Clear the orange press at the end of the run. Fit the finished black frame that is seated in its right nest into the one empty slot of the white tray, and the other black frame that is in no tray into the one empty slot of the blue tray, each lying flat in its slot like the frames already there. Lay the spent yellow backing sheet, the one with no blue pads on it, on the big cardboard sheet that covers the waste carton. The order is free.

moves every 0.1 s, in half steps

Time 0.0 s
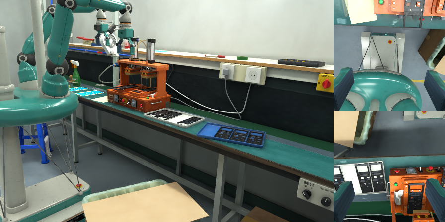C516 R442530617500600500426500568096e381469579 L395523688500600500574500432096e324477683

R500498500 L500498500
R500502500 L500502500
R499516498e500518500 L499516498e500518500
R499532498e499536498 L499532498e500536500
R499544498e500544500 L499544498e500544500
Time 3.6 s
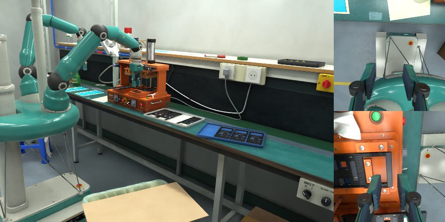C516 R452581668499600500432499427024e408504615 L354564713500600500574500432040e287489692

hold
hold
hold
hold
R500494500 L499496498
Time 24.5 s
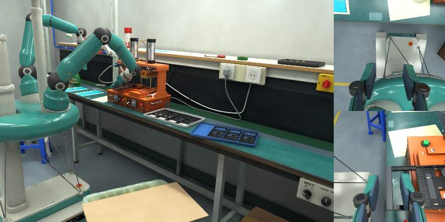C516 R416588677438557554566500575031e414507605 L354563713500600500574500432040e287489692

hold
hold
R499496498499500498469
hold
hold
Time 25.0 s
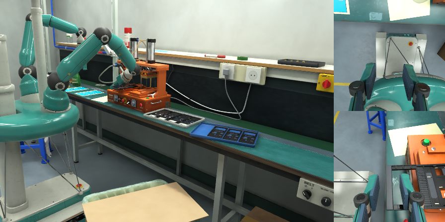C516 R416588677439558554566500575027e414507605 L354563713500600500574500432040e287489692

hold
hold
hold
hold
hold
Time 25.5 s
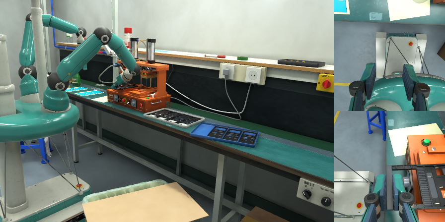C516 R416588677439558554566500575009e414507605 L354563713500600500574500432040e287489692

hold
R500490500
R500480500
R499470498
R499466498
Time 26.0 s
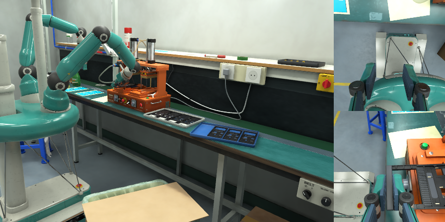C516 R416584677439558554566500575009e413506604 L354563713500600500574500432040e287489692

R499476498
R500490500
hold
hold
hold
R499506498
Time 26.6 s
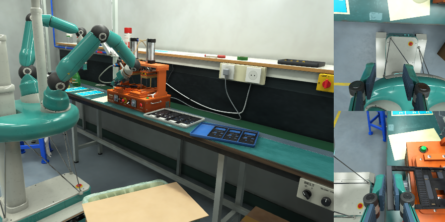C516 R416582677439558554566500575011e412505604 L354563713500600500574500432040e287489692

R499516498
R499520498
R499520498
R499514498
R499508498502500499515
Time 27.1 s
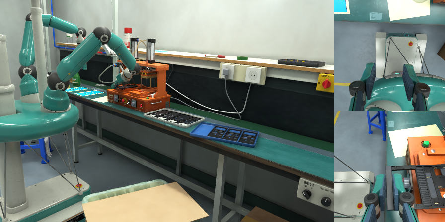C516 R416587676438557554566500575009e414507605 L354563713500600500574500432040e287489692

hold
hold
hold
hold
hold
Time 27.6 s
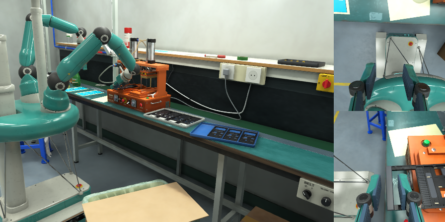C516 R416587676439557554566499575025e414507605 L354563713500600500574500432040e287489692

hold
hold
R498502501493498492500
R497504503488498486500
R497502503492498491500
hold
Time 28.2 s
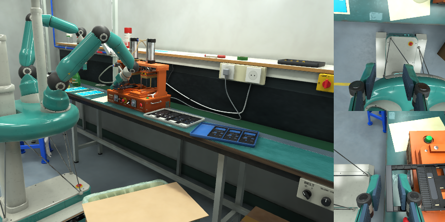C516 R415588677442564550565500576025e412506606 L354563713500600500574500432040e287489692

R502500499
R500500500500500500475
hold
hold
hold
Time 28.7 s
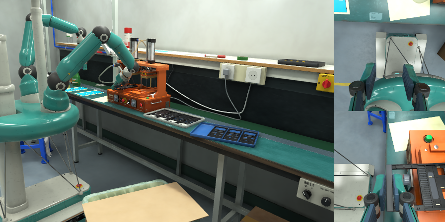C516 R415589677442564550565500576010e413506606 L354563713500600500574500432040e287489692

hold
hold
hold
hold
R499496498
R499488498
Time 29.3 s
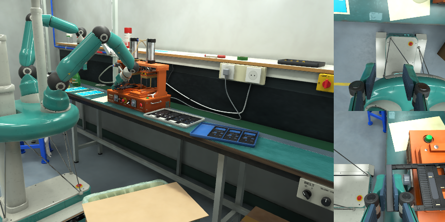C516 R415589677442564550565500576009e413506606 L354563713500600500574500432040e287489692

R499480498
R500470500
R500466500
R499476498
R499490498
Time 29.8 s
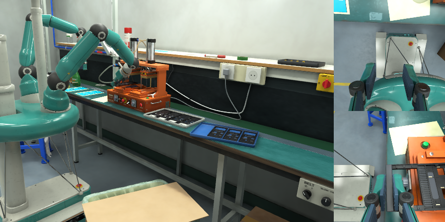C516 R415583677442564550565500576009e410503604 L354563713500600500574500432040e287489692

hold
hold
hold
R479494476
R460492447500496500500
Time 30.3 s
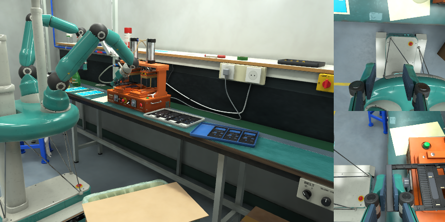C516 R414582675441564550565500576009e409502603 L354563713500600500574500432040e287489692

R466490421500482497500
R490494406500466497500
R521498408500452497500
R543502415503442497500
R556504418502440496500
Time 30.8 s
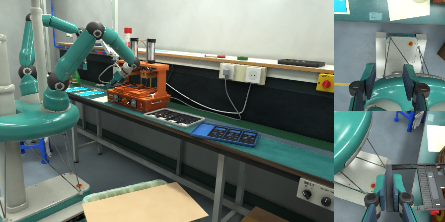C516 R413582652430565530537496593009e409502597 L354563713500600500574500432040e287489692

R562506418500440497500
R566506417499440496500
R570506416499440496500
R576506416499440496500
R581508420499440496500
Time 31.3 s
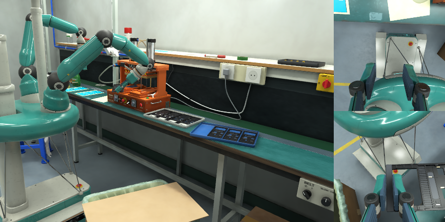C516 R431583630427567491483495598009e419512602 L354563713500600500574500432040e287489692

R584508423497440497500
R586508426496440495500
R592506432496440495500
R594506438497440497500
R596506443497440497500
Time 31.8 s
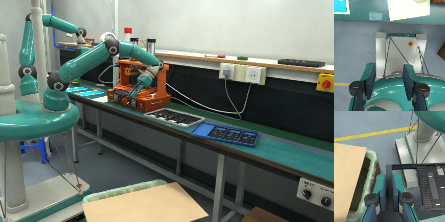C516 R455586611444569454435497576009e427522607 L354563713500600500574500432040e287489692

R600504448496440495500
R604502455496438495500
R605502460497438497500
R608502466499440496500
R610500469499440496500
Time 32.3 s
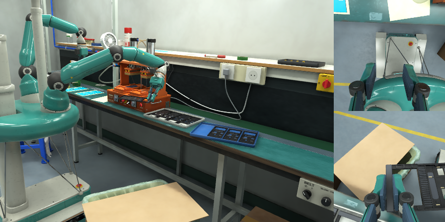C516 R482587599477569431405500531009e431531610 L354563713500600500574500432040e287489692

R611500473500440494500
R612500477502440493500
R613498482505440493500
R615498486505440493500
R611498489506440489500
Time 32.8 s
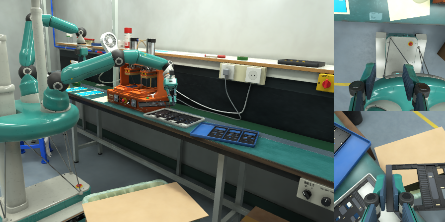C516 R512588592518571432403504478009e434536609 L354563713500600500574500432040e287489692

R608498491510440487500
R605496494511442485500
R602496496511442482500
R597498499513444478500
R591496501515446474500
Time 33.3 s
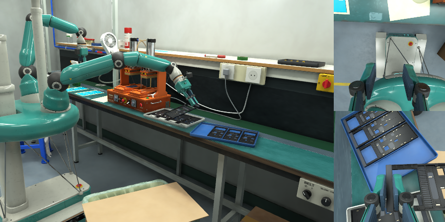C516 R539588590557571459428519433009e435538600 L354563713500600500574500432040e287489692

R585498504515448471500
R578502504515452471500
R554520501510466478500
R528536499507480486500
R513528500
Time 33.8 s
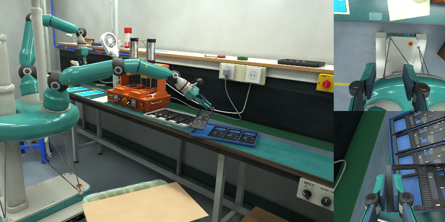C516 R555593591580559490461538416009e438546592 L354563713500600500574500432040e287489692

R504508499
hold
hold
hold
R500508500499500498500
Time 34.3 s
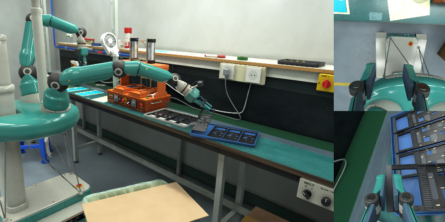C516 R556594591580559491462539416009e438547592 L354563713500600500574500432040e287489692

R501518502
R500522500
R500516500
R499510498
R500510500
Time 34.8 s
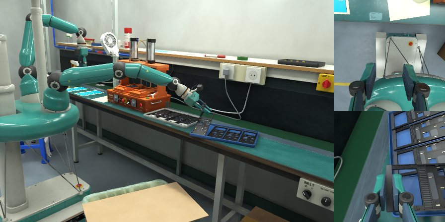C516 R556600591581558490462539416009e439550592 L354563713500600500574500432040e287489692

R501518504
R504524507
R503530510
R504532507
R504532507
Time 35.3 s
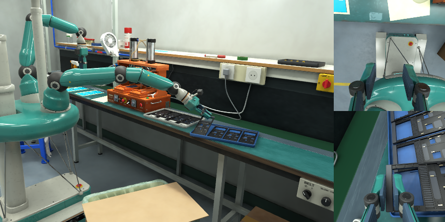C516 R557606593581558490462538415009e440555594 L354563713500600500574500432040e287489692

R502532506
R501532504
R503528503
R501520502
R501514502
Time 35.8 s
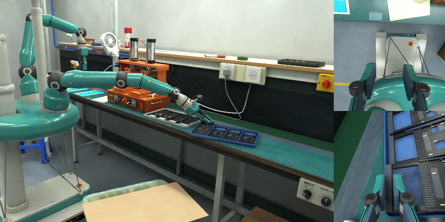C516 R557614594581558490462538416010e441562595 L354563713500600500574500432040e287489692

R500506500
hold
hold
hold
R500498500502500499511
hold
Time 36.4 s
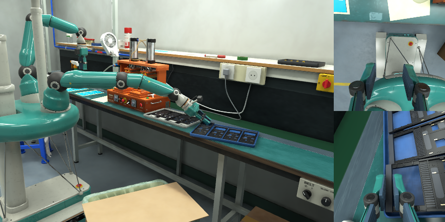C516 R557615594581558490462538416010e441563596 L354563713500600500574500432040e287489692

hold
hold
hold
hold
hold
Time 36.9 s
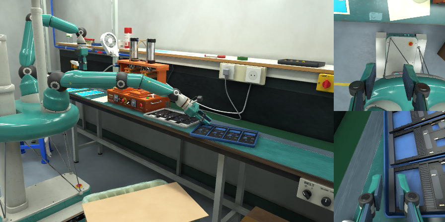C516 R557615594581558490462539416021e441563595 L354563713500600500574500432040e287489692

hold
R500492497
R499480496
R498462494
R497444497
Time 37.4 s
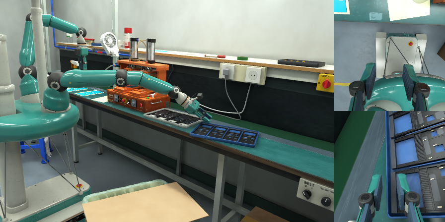C516 R557610593581558490462539416021e441560595 L354563713500600500574500432040e287489692

R497450500
R498474501
R499494498500500503500
hold
hold
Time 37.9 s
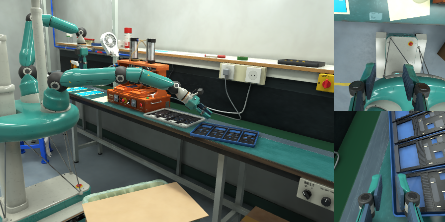C516 R557605594580559490462538416021e440556595 L354563713500600500574500432040e287489692

hold
R477484510506508510520 L503518516498516486500
R450470522514516522540 L506540532495534473500
R425454533518522530540 L504550541494540466500
R411456537521526537540 L505550540499542462500
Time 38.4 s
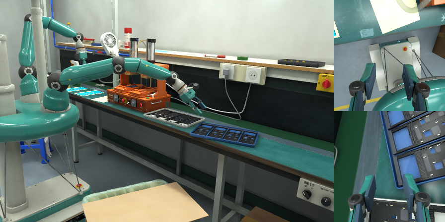C516 R546598599568572488445539426047e437543596 L356572719519598494554484417040e284490694

R400464541524528540534 L509552538504542462500
R393470544524528540524 L509554535507540462500
R390472544522528541500 L510552531510538465500
R390474544522528541500 L515550527512534468500
R390476544521528540500 L518546518515532471500
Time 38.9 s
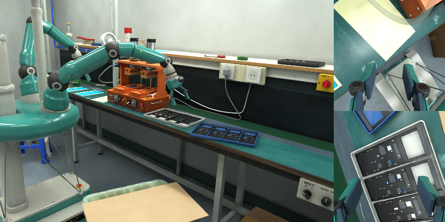C516 R518591611536593492417528452078e429525597 L360587728546588489516479403040e283493702

R389474545520528538500 L522544513519532473500
R389474545520528538500 L526542506519532476500
R389474545517526538503 L533540501519530479500
R392474546517526538500 L539538496520528480500
R393472547517526538500 L542538490518526482500
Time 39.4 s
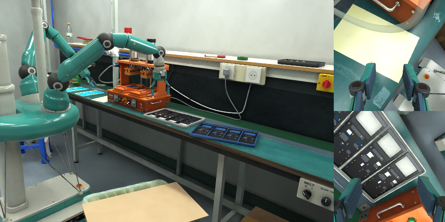C516 R489584624503600504403504478080e421514597 L368598728560579488485496401040e289499711

R396472545516524537500 L535544488511518488500
R402474542514522535500 L528546492
R419478535512518529500 L515528495502502499500
R440484525508514522500
R466490513
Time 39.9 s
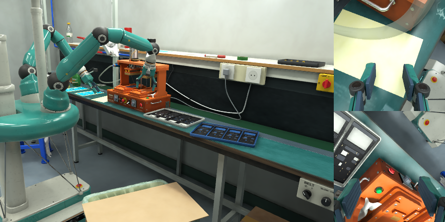C516 R468579633481597516402482494081e415507596 L373606727562577487480499402040e297504717

R490494503502502506500
hold
hold
R499498498 L510516499502502499500
L519536497
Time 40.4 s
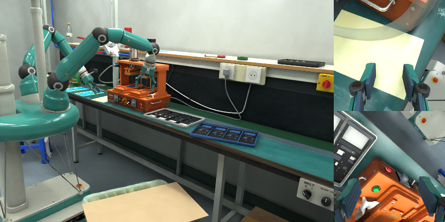C516 R467579633479596516402480494081e415507596 L375609727563577486479500402040e298505718

L516542497
L504538499
L497528500
L497520500
L500510500
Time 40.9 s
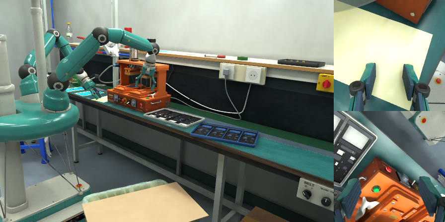C516 R467579634479596516402480494081e415507596 L376618727563577486479500402040e303512723

L500502500500500500490
hold
L497500500500500500490
L497500503500500500490
L497502505500500500490
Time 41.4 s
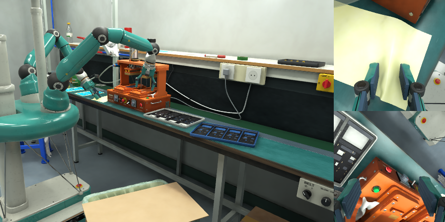C516 R467579633479596516402480494081e415507596 L376618726563576485478499402030e303512723

L495502504503500500490
L495502504501498502490
L494502505501498502490
L495502507501500502490
L495500504501500502490
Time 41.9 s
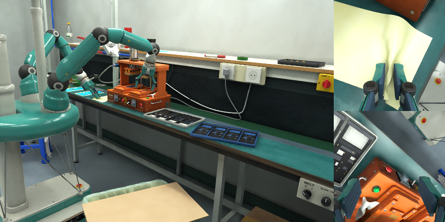C516 R467579633479596516402480494081e415507596 L375618727563576486478500402009e302512723

L496500501501500502494
L493492501
L489482502
L484468503
L481460503500500500495
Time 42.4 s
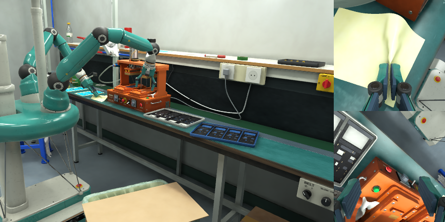C516 R467579634479596516402480494081e415507596 L372613728563576487478501402003e299509721

L487472500
hold
L500498500
hold
hold
hold
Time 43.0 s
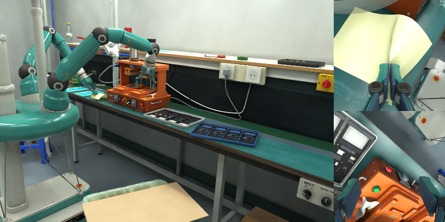C516 R467579634479596516402480494081e415507596 L371611728563576486478500402002e297507720

R472490513503506510500 L491474484499498498500
R441482527507514520500 L481446469495498494500
R417474535511518528500 L476416466486494480500
R405470542512522535500 L477398473478492469500
R399466548513524539500 L473388481477494464500
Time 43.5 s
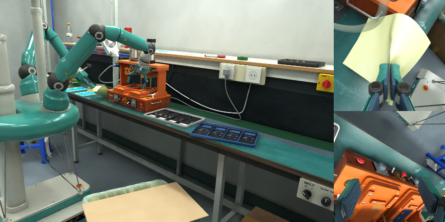C516 R452575641464589527408462504081e411503595 L367595722573566483483494402002e286499711

R395464550512524542500 L472386482480502464500
R393464550511524543500 L474394470491520468500
R394464552511524543500 L482410455499536474500
R397462552511524546500 L493434446506548482500
R397462552509522547500 L500454442509554489500
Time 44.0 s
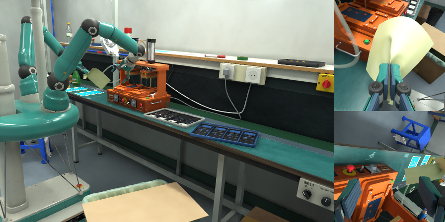C516 R423566656441567546432429517081e403498592 L361570712580545462460494408002e275493701

R398462553509522547500 L509472443509554495500
R400462552508524549500 L513484447509548498500
R404466551505522546500 L510492468506530500500
R411474550504518539500
R428490546504512526500 L499498498
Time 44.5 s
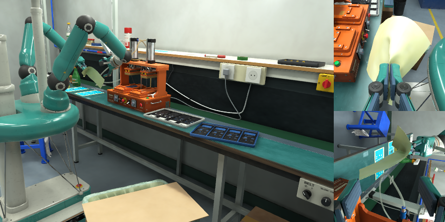C516 R398557670431537562470407522081e397494591 L363566702565547440432500426002e280494703

R450506537
R474508522
hold
hold
hold
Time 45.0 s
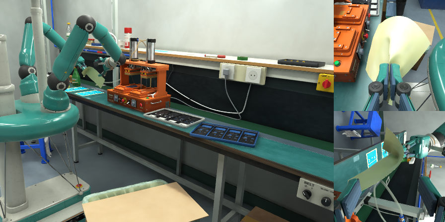C516 R391559675430533564475406522081e397494593 L363566702565547440432500426002e280494703

hold
R485494505482514510495
R472490511464528520492
R466490513459534522500
R466492513460534524488
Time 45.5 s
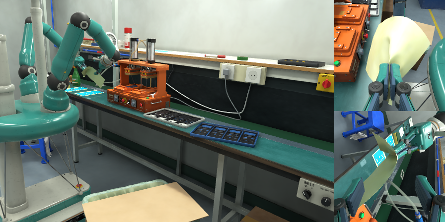C516 R385557678438540568496412547071e392492590 L363566702565547440432500426002e280494703

R464498520463530521500
R463502527470524518477
R464512531482514510500
R469518529493506504460
R482512518498500501460
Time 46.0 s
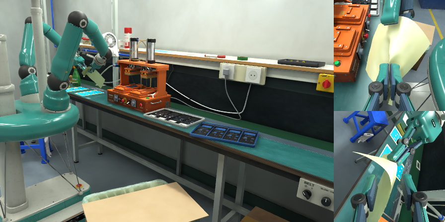C516 R376560685444546569513423563029e388490591 L363566702565547440432500426002e280494703

R492502507502500499464
R500498500502500499500
hold
hold
hold
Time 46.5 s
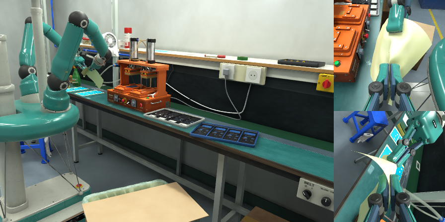C516 R376561686444546569513423562001e389490592 L363566702565547440432500426002e280494703

hold
hold
hold
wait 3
L498496501500500500533
hold
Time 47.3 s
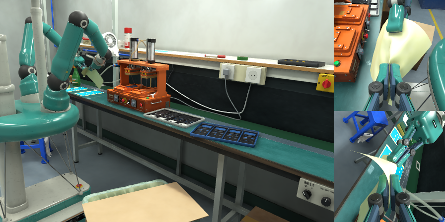C516 R376561686444546569513423562001e389490592 L363566702565547440432500426002e280494703

hold
hold
hold
hold
hold
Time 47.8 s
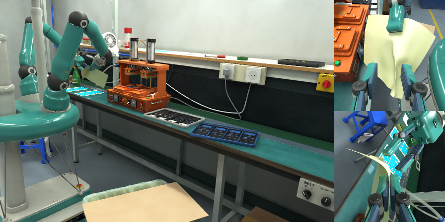C516 R376561686444546569513423562001e389490592 L363566702565547440432500426035e280494703

R508508485502490496500 L491486508
R524524461503476492500 L476464521500500500508
R539542435505462488500 L458446536
R550554417507452484500 L444436548500500500525
R555560408507446481500 L436434555
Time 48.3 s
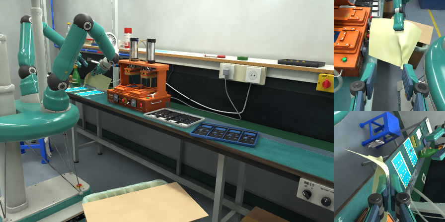C516 R384569673432549555490420559001e396493594 L354556709565547441433500426043e274492699

R558562402506444482500 L433440557500502500527
R559560399504444483500 L439450552
R560560398505446485500 L453462543
R560558398504446486500 L471476525
R560558398502446487500 L489488509
